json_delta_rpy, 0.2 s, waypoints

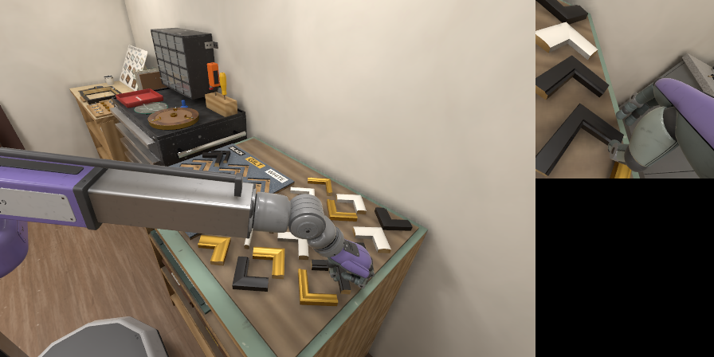R 708 -527 52, 1 -1 -100, 77 -64 2, 31, tips 15 25 122, 24 70 123, 6 70 123, -9 32 78, -18 32 70. Base. Camera 327 -710 590, 51 65 -57, 79 -61 1

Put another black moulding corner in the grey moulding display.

{"arm": {"position": {"x": 0.7, "y": -0.4, "z": -10.1}, "thumb": {"thumb_x": 0.4, "thumb_y": 0.0, "thumb_z": 0.8}, "index": {"index_x": 0.0, "index_y": -0.1, "index_z": 0.0}, "middle": {"middle_x": 0.0, "middle_y": -0.1, "middle_z": 0.3}, "ring": {"ring_x": 0.0, "ring_y": -1.0, "ring_z": -1.4}, "little": {"little_x": 0.7, "little_y": -0.4, "little_z": 0.5}}}
